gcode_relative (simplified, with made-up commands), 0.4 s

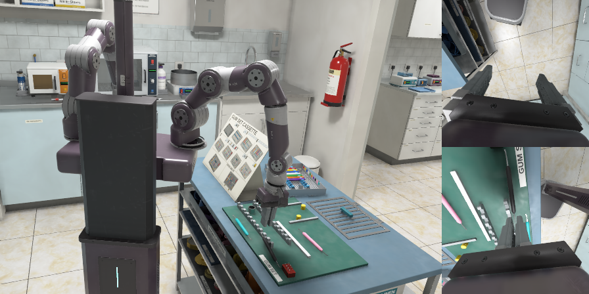R -90 -478 101, 3 8 -100, -40 91 6, 9. L 386 148 199, 0 0 -100, 0 100 0, 94. Base. Camera -1173 -322 776, 93 1 -36, 4 -100 7

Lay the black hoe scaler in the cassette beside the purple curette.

T1 G91 G1 X-33.6 Y-22.9 Z-21.2 A10.3 B8.6 C0.8 S39.7
T2 G91 G1 X-0.8 Y-0.6 Z0.4
